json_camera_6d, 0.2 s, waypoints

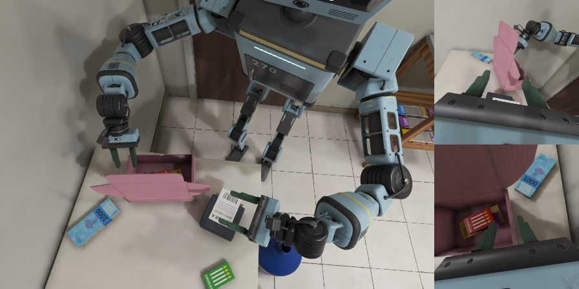R -309 64 852, 2 87 49, -100 5 -4, 45. L 33 169 669, -88 -22 42, 40 -82 41, 69. Base. Camera 921, 2 -44 -90
{"right": {"position": [-0.309, 0.064, 0.852], "rotation": [0.059, 0.490, -0.870, -0.998, 0.047, -0.041], "gripper": 0.045}, "left": {"position": [0.033, 0.169, 0.669], "rotation": [-0.253, -0.529, -0.810, 0.404, -0.818, 0.409], "gripper": 0.069}, "base": [0.000, 0.000, 0.000]}

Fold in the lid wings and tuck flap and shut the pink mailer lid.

{"right": {"position": [-0.315, 0.069, 0.862], "rotation": [0.041, 0.495, -0.868, -0.999, 0.021, -0.036], "gripper": 0.045}, "left": {"position": [0.033, 0.170, 0.669], "rotation": [-0.254, -0.530, -0.809, 0.403, -0.818, 0.409], "gripper": 0.069}, "base": [0.000, 0.000, 0.000]}
